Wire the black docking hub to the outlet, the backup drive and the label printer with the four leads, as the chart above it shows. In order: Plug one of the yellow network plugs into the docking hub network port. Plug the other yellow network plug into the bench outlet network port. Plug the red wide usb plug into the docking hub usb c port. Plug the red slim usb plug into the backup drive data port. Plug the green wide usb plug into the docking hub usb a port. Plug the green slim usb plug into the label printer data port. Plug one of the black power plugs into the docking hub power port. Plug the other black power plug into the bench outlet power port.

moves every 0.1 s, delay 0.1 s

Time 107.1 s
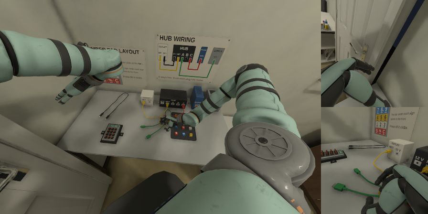C548 R508645339444575465447500585018t514518590i514560591m505537562e581550333 L418566330426551545538477589081t513510603i518411604m503410605e432514271 E468544

R494489502500503500500
R487479506499507501500
R480472509497511501500
R475468511496514502500
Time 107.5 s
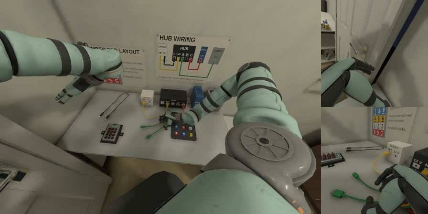C548 R504639341441574468453501589018t514518590i514560591m505537562e580545333 L418566330426550545538477589081t513510603i518411604m503410605e432514271 E468544

R471465513496515502500
R469464514496517502500
R469466514496518502500
R469468514496518503500
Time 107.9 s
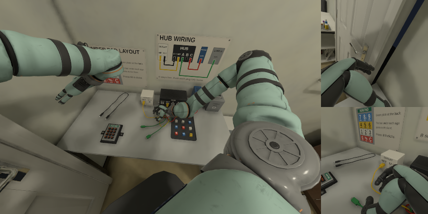C548 R492624348432570479476506597018t514518590i514560591m505537562e573536336 L418567330426551545538477589081t513510603i518411604m503410605e432514271 E468544

R469471515496518503500
R468474515496518503500
R468477515497518504500
R469480514498518504500
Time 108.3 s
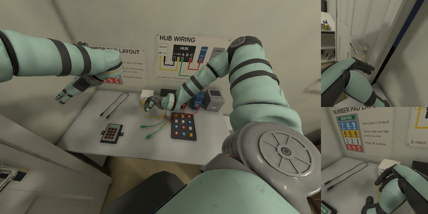C548 R477612356425566494502512599018t514518590i514560591m505537562e559530338 L418566330426551545538477589081t513510603i518411604m503410605e432514271 E468544

R469483514498518504500
R469486514498518504500
R470489513498518504500
R472491512498517504500
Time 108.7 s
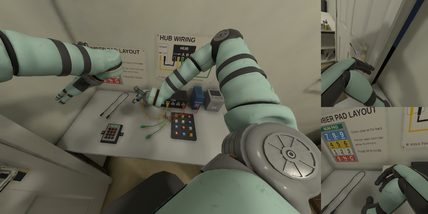C548 R464606363422561512528517595018t514518590i514560591m505537562e544528339 L418566330426551545538477589081t513510603i518411604m503410605e432514271 E468544

R476493510499513504500
R482496507500510503500
R491497503500506501500
hold
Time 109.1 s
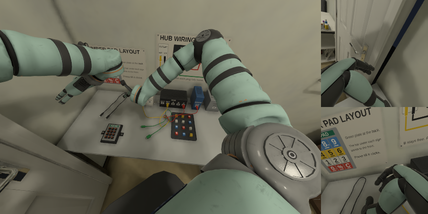C548 R455604368422558525544521588018t514518590i514560591m505537562e535529339 L418567330426551545538476589081t513510603i518411604m503410605e433514271 E468544

hold
R500499498
hold
B500499496
